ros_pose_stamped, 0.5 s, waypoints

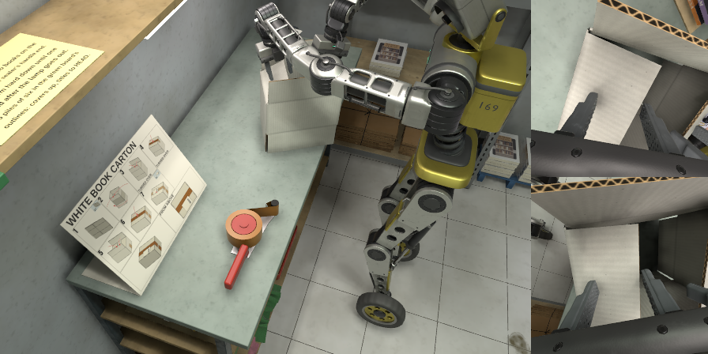R 417 -59 256, 14 19 -97, 76 61 23, 57. L 544 -8 257, -17 -13 -98, -76 -62 21, 57. Base. Camera 128 1109 1082, 26 -61 -75, -92 -39 0
right_pose: {position: {x: 0.4167, y: -0.0592, z: 0.2564}, orientation: {x: 0.425, y: 0.897, z: 0.118, w: 0.023}}
right_gripper: {position: 0.0573}
left_pose: {position: {x: 0.5440, y: -0.0079, z: 0.2567}, orientation: {x: 0.899, y: -0.426, z: -0.049, w: 0.094}}
left_gripper: {position: 0.0571}
base: {forward: 0.0000, left: 0.0000, turn_left: 0.000}

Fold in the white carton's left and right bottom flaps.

right_pose: {position: {x: 0.4115, y: -0.0622, z: 0.2039}, orientation: {x: 0.429, y: 0.902, z: 0.042, w: 0.018}}
right_gripper: {position: 0.0301}
left_pose: {position: {x: 0.5499, y: -0.0056, z: 0.2033}, orientation: {x: 0.903, y: -0.428, z: -0.021, w: 0.042}}
left_gripper: {position: 0.0304}
